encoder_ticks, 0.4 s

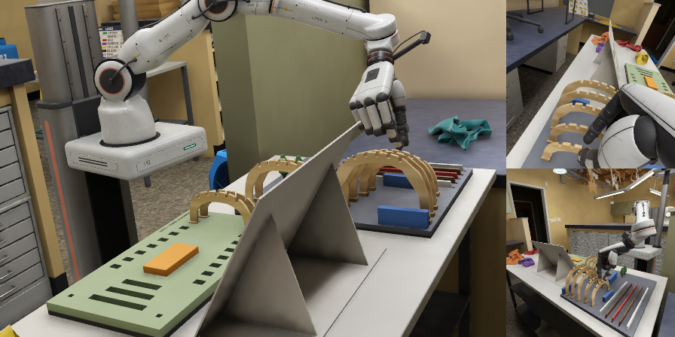R joints -30 53 58 -71 90 110, 792 219 144, 35 1 -94, 7 -100 2, 0, tips 21 51 177, 23 82 179, 9 62 105, -14 57 94, -30 55 85. Torso joints 484. Base. Camera 1503 -1082 575, -64 70 -31, 76 65 -10
1712,2656,2706,1244,3070,3302,0,21,51,177,23,82,179,9,62,105,-14,57,94,-30,55,85,484,0,0,2048

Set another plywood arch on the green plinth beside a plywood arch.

1714,2653,2713,1246,3064,3305,0,21,51,177,23,81,179,8,62,104,-14,57,94,-31,56,84,484,0,0,2048
